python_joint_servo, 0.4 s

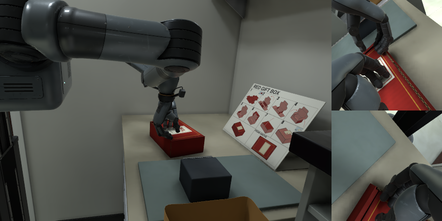R joints 83 33 -90 106 84 -69 -92, 492 47 957, 60 7 -80, -80 0 -60, 20, tips 17 28 124, 25 65 125, 6 64 124, -14 66 121. L joints 68 74 -92 92 -54 48 103, 498 191 954, 1 12 -99, -3 99 12, 75, tips 17 1 124, 28 -95 125, 6 -85 125, -17 -95 121. Torso joints 738. Base. Camera 209 -699 1275, 30 91 -27, 95 -30 5
right.servo_j([1.453, 0.568, -1.577, 1.843, 1.459, -1.211, -1.613])
right.gripper.move(0.020)
right.move_thumb(0.017, 0.028, 0.124)
right.move_index(0.025, 0.065, 0.125)
right.move_middle(0.006, 0.064, 0.124)
right.move_ring(-0.014, 0.066, 0.121)
left.servo_j([1.190, 1.290, -1.608, 1.611, -0.936, 0.838, 1.794])
left.gripper.move(0.075)
left.move_thumb(0.017, 0.001, 0.124)
left.move_index(0.028, -0.095, 0.125)
left.move_middle(0.006, -0.085, 0.125)
left.move_ring(-0.017, -0.095, 0.121)
torso.move(0.738)
base.move(0.000, 0.000, 0.000)

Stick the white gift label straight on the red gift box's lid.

right.servo_j([1.452, 0.563, -1.594, 1.840, 1.443, -1.211, -1.600])
right.gripper.move(0.049)
right.move_thumb(0.017, 0.021, 0.124)
right.move_index(0.027, 0.085, 0.125)
right.move_middle(0.006, 0.097, 0.127)
right.move_ring(-0.015, 0.072, 0.121)
left.servo_j([1.234, 1.282, -1.652, 1.601, -0.923, 0.853, 1.799])
left.gripper.move(0.080)
left.move_middle(0.006, -0.097, 0.125)
torso.move(0.737)
